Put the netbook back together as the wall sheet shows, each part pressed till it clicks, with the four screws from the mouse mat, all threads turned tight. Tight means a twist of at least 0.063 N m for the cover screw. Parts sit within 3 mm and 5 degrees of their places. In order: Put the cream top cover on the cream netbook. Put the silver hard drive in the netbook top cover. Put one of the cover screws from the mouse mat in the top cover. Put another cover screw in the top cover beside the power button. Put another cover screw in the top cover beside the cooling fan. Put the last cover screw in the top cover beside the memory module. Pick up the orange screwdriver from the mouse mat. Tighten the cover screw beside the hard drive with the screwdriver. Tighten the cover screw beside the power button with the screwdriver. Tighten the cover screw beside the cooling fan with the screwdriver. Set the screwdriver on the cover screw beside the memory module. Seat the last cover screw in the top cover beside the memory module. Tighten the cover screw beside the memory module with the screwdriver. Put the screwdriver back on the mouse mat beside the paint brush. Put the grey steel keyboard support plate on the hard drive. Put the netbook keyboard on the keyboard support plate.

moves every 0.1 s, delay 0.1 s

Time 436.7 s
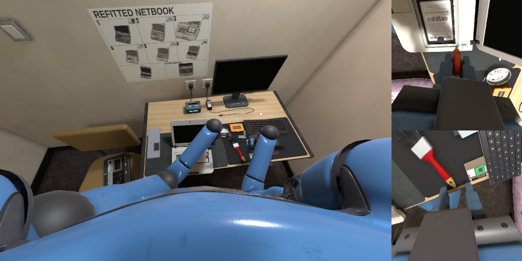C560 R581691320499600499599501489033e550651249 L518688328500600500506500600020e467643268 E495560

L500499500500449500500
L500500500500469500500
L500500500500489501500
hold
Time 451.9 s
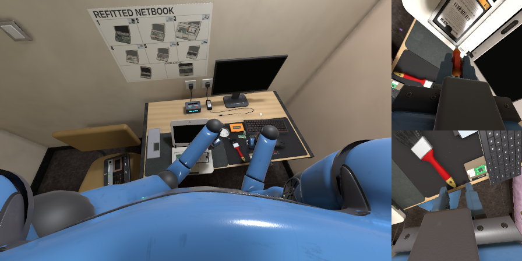C560 R581691320499600499599501489033e550651249 L518689328500600500440500580020e467643268 E495560

L500503500
L500504500
L499504499500499500500
L499502499
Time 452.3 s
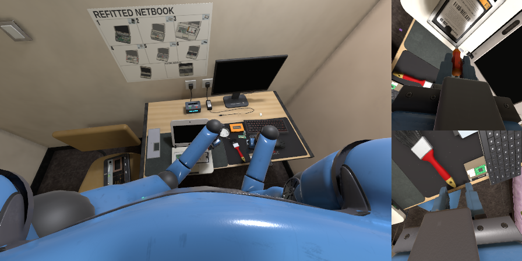C560 R581691320499600499599501489033e550651249 L518690328500600500440500580020e467643268 E495560

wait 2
L500502499
L500504499499504500500
L500504499499524500500
L500504499499544500500
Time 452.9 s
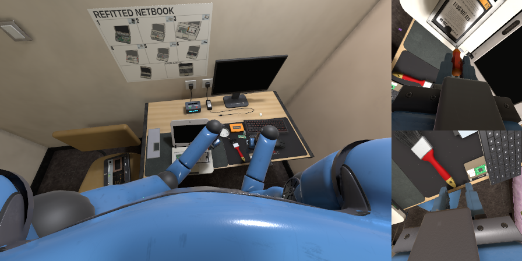C560 R581691320499600499599501489033e550651249 L518690328500600501442499581020e467643268 E495560

L500504499499553500500
L500504499499555500500
L500504499499556500500
L500504499499556500500
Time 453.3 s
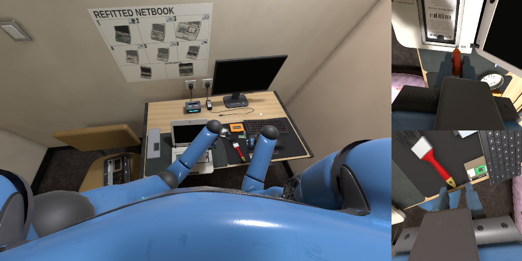C560 R581691320499600499599501489033e550651249 L518690328500600501511499599020e467643268 E495560

L500504499499555500500
L500504499499555500500
L500504499499555500500
L499504499499556500500
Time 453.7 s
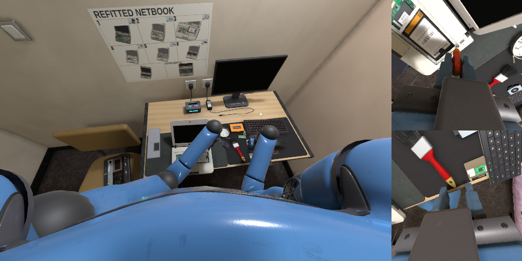C560 R581691320499600499599501489033e550651249 L518690328500600501581500558020e467643268 E495560

L499504499499556500500
L500504499499555500500
L500504499499555501500
L500504499499556500500
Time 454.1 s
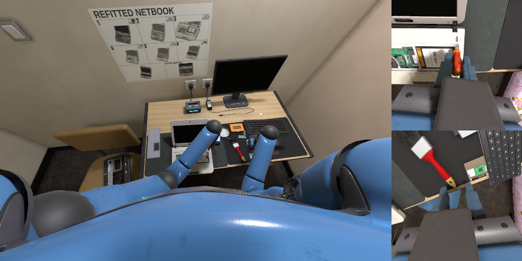C560 R581691320499600499599501489033e550651249 L518690328500600500598500479020e467643268 E495560

L499504499499556500500
L499504500499555500500
L500504500499555500500
L500504499500555500500
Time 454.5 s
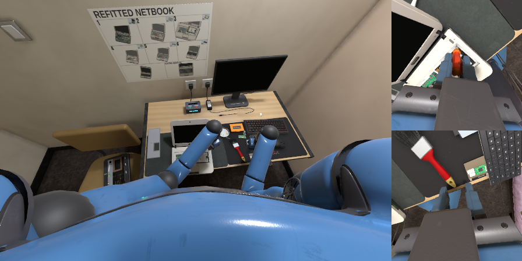C560 R581691320499600499599501489033e550651249 L518690328500600500549500413020e467643268 E495560

L500504499500556500500
L500503500499556500500
L500503500499555500500
L500504499499555500500
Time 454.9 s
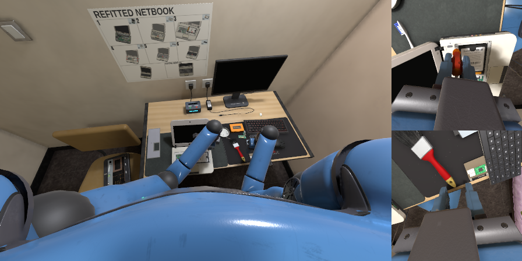C560 R581691320499600499599501489033e550651249 L518690328500600500468500405020e467643268 E495560

L500503499500556500500
L500503499500556500500
L500503500499555500500
L500503500499555500500
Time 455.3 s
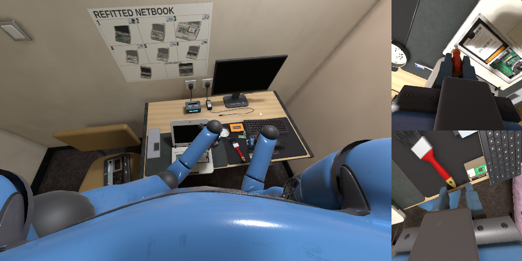C560 R581691320499600499599501489033e550651249 L518690328499600501408500460020e467643268 E495560

L500503499499556500500
L500502499499552500500
L500498499499532499500
L500493499499508499500
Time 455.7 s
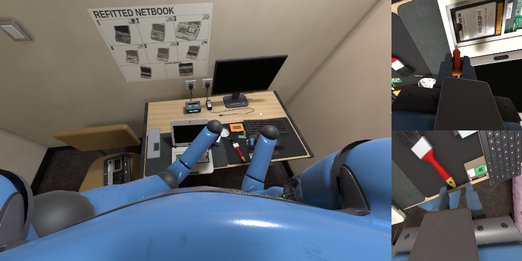C560 R581691320499600499599501489033e550651249 L518690328499600501408499539020e467643268 E495560

L500493500500479500500
L500496500500456500500
L500499500500447500500
L500500500500446500500
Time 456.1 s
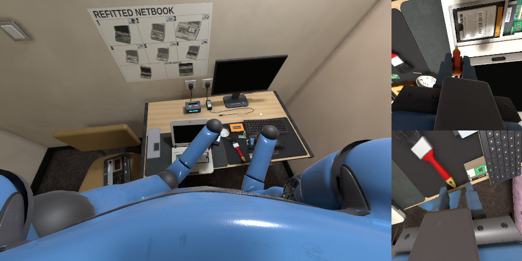C560 R581691320499600499599501489033e550651249 L518688328500600500401500515020e467643268 E495560

L500500500500446501500
L500500500500446501500
L500499500501446500500
L500499500501445500500
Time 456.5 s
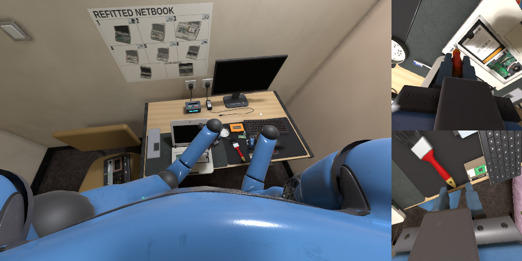C560 R581691320499600499599501489033e550651249 L518688328499600499422499437020e467643268 E495560

L500500500500445500500
L500500500500446500500
L500500500500446500500
L500500500500445500500
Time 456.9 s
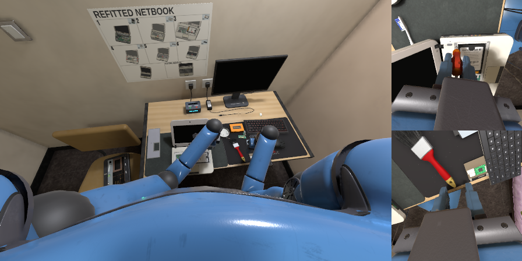C560 R581691320499600499599501489033e550651249 L518688328500600500494500400020e467643268 E495560

L500500500500445500500
L500500500500445500500
L500500500500446500500
L500499500500446500500
